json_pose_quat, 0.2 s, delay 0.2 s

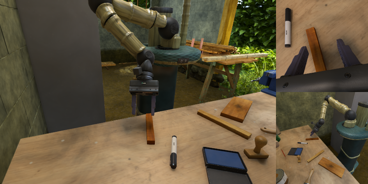R 452 -229 80, 62 -17 -77, -32 -95 -5, 60. Camera 962 -359 386, -90 19 -39, 20 98 1
{"arm": {"position": [0.452, -0.229, 0.080], "rotation": [0.032, 0.927, -0.158, 0.338], "gripper": 0.060}}

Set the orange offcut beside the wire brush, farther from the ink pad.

{"arm": {"position": [0.456, -0.207, 0.064], "rotation": [0.049, 0.919, -0.099, 0.378]}}
